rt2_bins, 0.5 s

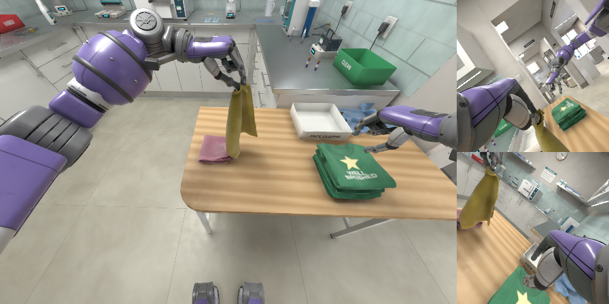R 432 -355 1015, 24 6 -97, 94 24 24, 21, tips 15 22 124, 15 72 125, 6 43 74, -10 40 66. L 543 -28 1112, -6 -61 -79, 7 79 -61, 0, tips 18 -40 123, 16 -57 125, 6 -45 63, -11 -43 56. Base. Head 0 52. Camera 161 0 1309, 62 0 -78, 0 -100 0

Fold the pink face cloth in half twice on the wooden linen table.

0 128 184 111 128 129 122 198 128 128 128 128 128 128 128 128 128 128 128 128 135 142 141 120 128 128 255 128 128 128 128 128 128 128 128 128 128 128 128 128 128 128 128 128
